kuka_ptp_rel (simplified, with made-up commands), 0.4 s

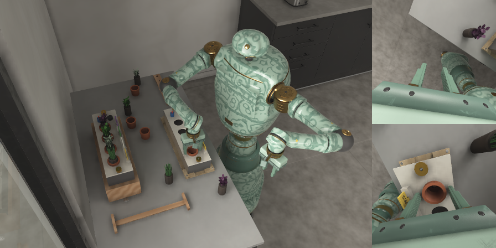R joints 82 8 -86 90 -142 114 -25, 434 24 101, 0 -1 -100, 93 -36 0, 68. L joints 82 90 -62 126 144 -128 -100, 330 408 242, -1 0 -100, -5 -100 0, 38. Torso joints 352. Base. Camera 1163 839 1438, -44 -53 -72, -77 64 0

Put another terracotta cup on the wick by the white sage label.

R: PTP_REL {A1 7.02, A2 2.09, A3 2.12, A4 2.54, A5 4.73, A6 4.63, A7 -1.96}
L: PTP_REL {A1 0.03, A2 -0.15, A3 0.02, A4 0.03, A5 0.09, A6 -0.15, A7 0.26}
